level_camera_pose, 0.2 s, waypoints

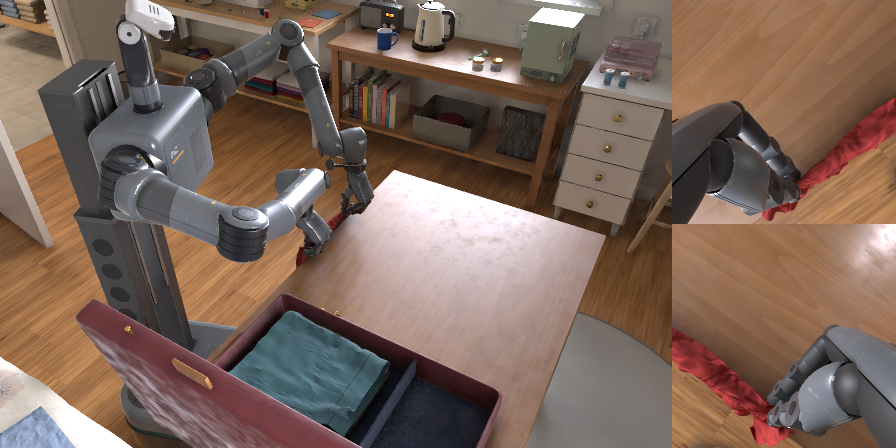R -85 1002 1184, -29 92 26, 82 38 -43, 0, tips 15 37 125, 24 51 125, 6 50 126, -13 47 121. L 17 1005 1348, -42 88 23, -71 -48 51, 0, tips 16 -38 125, 24 -51 125, 6 -50 125, -13 -47 121. Base. Camera 1054, -1 62 79, 100 2 0
R479751546471592526582538457000t500500500i500500500m500500500r500500500 L504751587458588523429452551000t500500500i500500500m500500500r500500500 B500500500

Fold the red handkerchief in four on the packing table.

R484751542473593525583536458000t504527490i499489495m500491496 L509752584459589521427454551000t503477491i499514495m500505497
